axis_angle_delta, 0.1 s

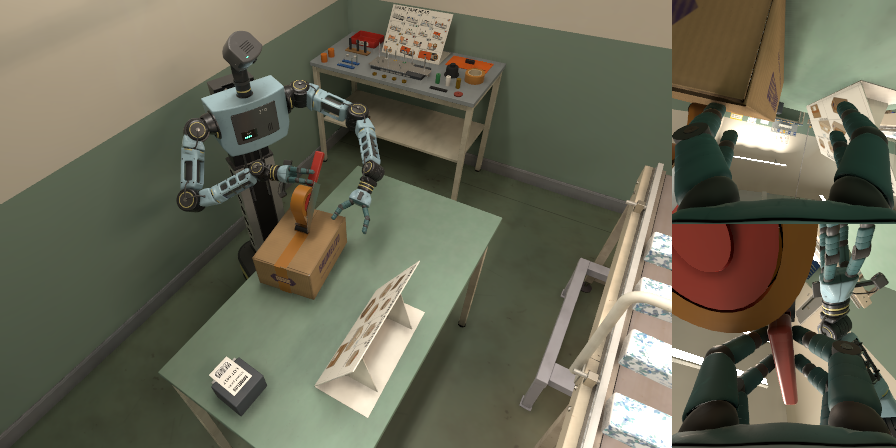R 510 37 316, 79 61 9, -40 62 -67, 15, tips 18 -18 130, 19 13 130, -19 17 130, -19 -14 130. L 656 98 157, 36 -75 -56, 81 55 -21, 112, tips 19 63 131, 19 -68 129, -19 -63 131, -19 63 131. Base. Camera 1640 -492 1338, -61 33 -72, 53 85 -6

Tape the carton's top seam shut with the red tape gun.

right position: -2.8 4.6 -1.7; rotation: -0.86 -0.50 0.10 5.0; gripper: 0.0; thumb: 0.1 3.3 -1.9; index: -0.2 -3.7 -2.7; middle: -0.2 -4.4 -3.3; ring: -0.2 4.2 -3.4
left position: 0.0 0.0 -0.8; rotation: 0.69 -0.67 -0.26 2.3; gripper: 10.0; thumb: 0.0 -0.1 0.0; index: 0.0 1.6 0.5; middle: 0.0 -0.1 0.0; ring: 0.0 0.0 0.0
base: 0.0 0.0 0.0
